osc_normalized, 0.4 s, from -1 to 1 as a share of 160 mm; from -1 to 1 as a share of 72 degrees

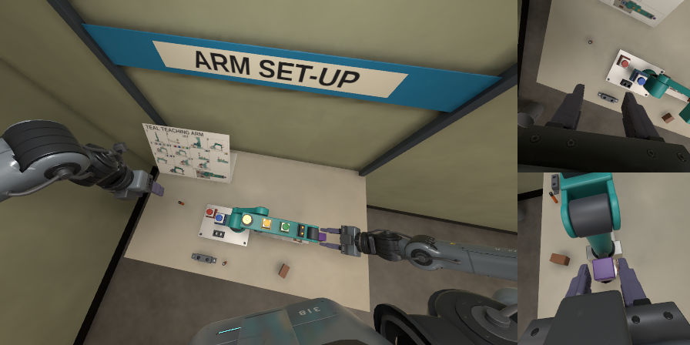R 176 -264 979, 26 65 -71, 93 -37 0, 42. L 421 300 1170, 0 0 -100, -15 -99 0, 55. Base. Camera 215 -11 1704, 36 -7 -93, -19 -98 0

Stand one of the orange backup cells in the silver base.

[-0.152, -0.331, 0.113, -0.135, 0.053, 0.000, 0.11, 0.088, 0.090, -0.477, 0.000, -0.002, 0.044, 0.25, 0.000, 0.000, 0.000]
